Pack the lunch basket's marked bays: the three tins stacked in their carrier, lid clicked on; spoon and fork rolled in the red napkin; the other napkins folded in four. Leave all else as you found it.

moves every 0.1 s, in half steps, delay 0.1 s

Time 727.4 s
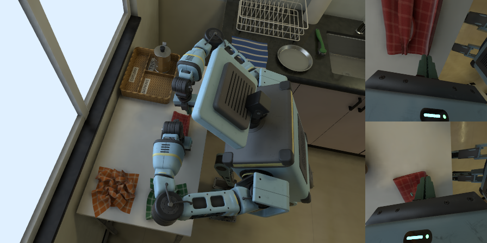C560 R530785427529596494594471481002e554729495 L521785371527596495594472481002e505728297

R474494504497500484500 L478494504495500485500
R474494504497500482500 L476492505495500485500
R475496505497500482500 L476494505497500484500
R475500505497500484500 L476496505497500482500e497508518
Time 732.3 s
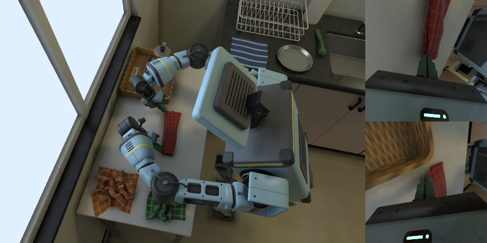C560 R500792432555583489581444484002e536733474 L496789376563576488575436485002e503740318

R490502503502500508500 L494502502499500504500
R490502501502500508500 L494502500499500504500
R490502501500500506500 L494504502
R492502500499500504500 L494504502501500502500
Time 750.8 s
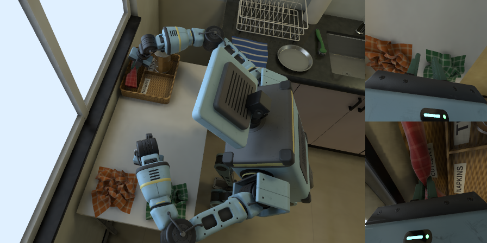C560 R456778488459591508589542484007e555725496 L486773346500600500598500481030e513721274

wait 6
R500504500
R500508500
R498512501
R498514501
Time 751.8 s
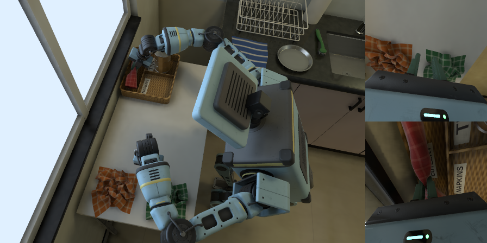C560 R456779488459591508589542484007e555726496 L486773346500600500598500481030e513721274

R498516499
R498516499
R498516501
R499516502
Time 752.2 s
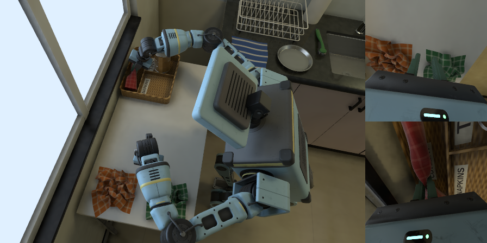C560 R455783488459591508589542484007e554727495 L486773346500600500598500481030e513721274

R501516502
R500516500
R500516500
R500516500
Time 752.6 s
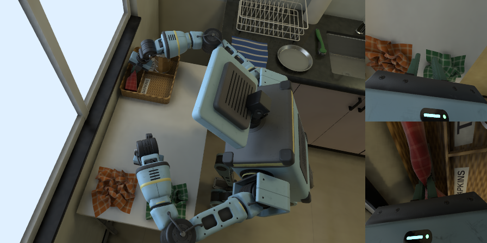C560 R455786488459591508589542484007e554729495 L486773346500600500598500481030e513721274

R500516500
R500516500
R500516500
R500514500
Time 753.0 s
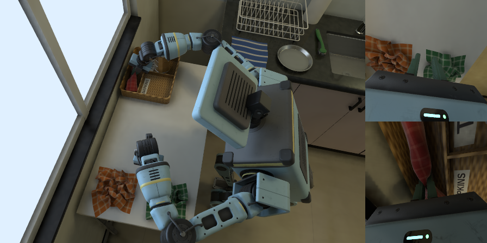C560 R455790488459591508589542484007e553730496 L486773346500600500598500481030e513721274

R500512500
R500508500
R500506500
hold
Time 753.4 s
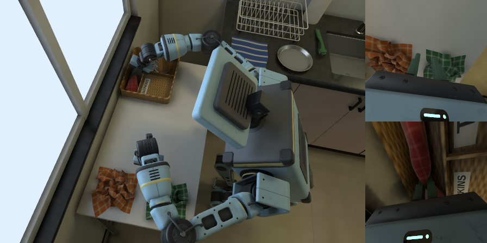C560 R455792488458591508589542484007e553731496 L486773346500600500598500481030e513721274

hold
hold
R500502500500500500509
hold
hold
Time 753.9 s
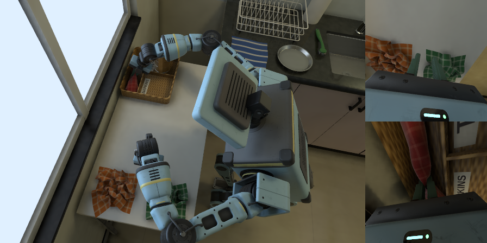C560 R455792488458591508589542484016e553731496 L486773346500600500598500481030e513722274

hold
hold
hold
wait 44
R500500500500500500514
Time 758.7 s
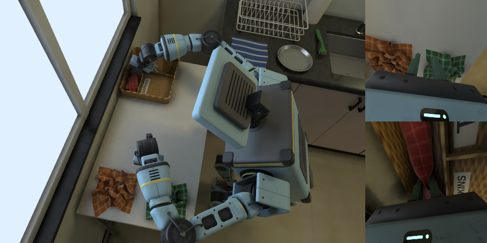C560 R455792488458591508589542484016e553731496 L486773346500600500598500481030e513721274

hold
hold
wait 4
R502496499
R504490499
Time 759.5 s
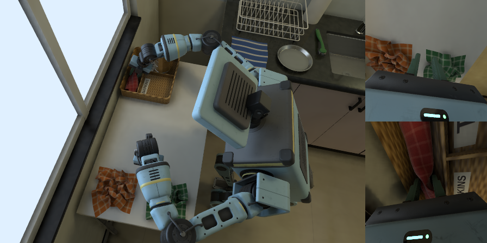C560 R455792488458591508589542484030e554731496 L486773346500600500598500481030e513721274

R506484498
R506482498
R506482498
R506480500
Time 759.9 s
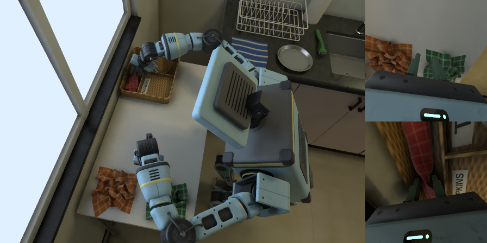C560 R456789488458591508589542484030e555730497 L486773346500600500598500481030e513721274

R508480500
R508480498
R506486498
R504486499
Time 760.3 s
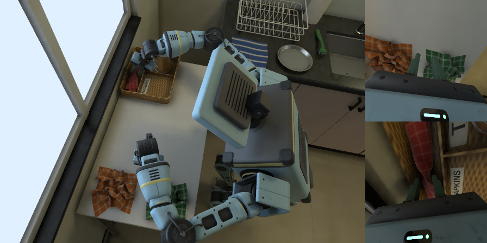C560 R458784488458591508589542484030e556728498 L486773346500600500598500481030e513721274

R506476498499500498500
R511462495499500496500
R519448486498500494500e508466498
R524440476498500492500
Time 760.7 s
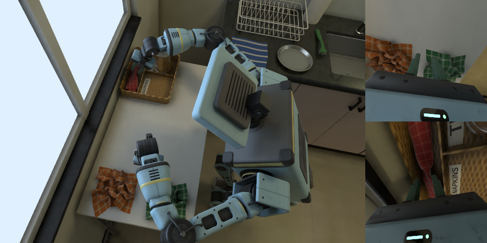C560 R460778487460591507590541484030e558724498 L486773346500600500598500481030e513722274

R529450458499500490500
R534472440498500488500
R535484429498500486500
R535490427498500486500
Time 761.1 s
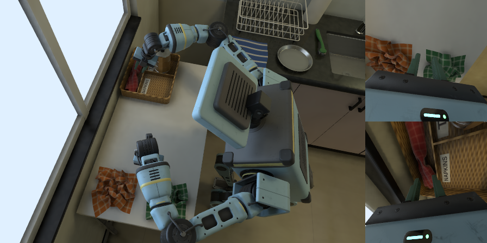C560 R466769476467594506593534483030e558718496 L486773346500600500598500481030e513722274

R534492425498500486500
R534492425498500486500
R537494427498500486500
R537498428496500487500
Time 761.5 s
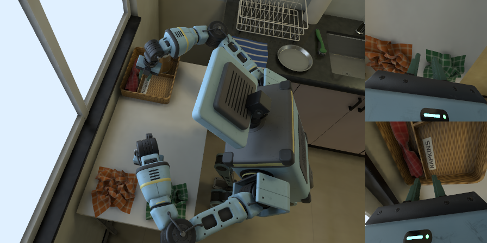C560 R474767460477597505596524483030e555715492 L486773346500600500598500481030e513722274

R539500428496500487500e488484481
R541502427498500486500
R542504429497502484500
R542508429495502485500
